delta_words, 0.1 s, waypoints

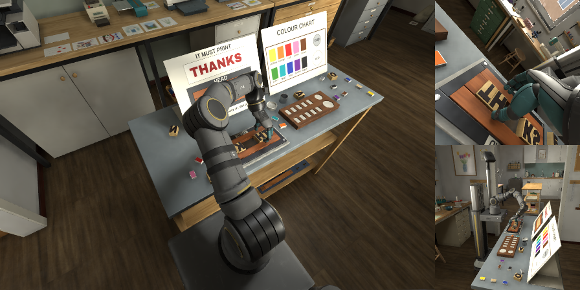R 179 613 510, -2 100 1, 53 2 -85, 49, tips 12 5 104, 18 66 106, 3 67 106. Base. Camera 665, 0 80 60, 100 0 0

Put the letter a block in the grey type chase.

R right 8 up 22 away 21 ccw 10 open 13t501496500i500509500m500508500 B500500500
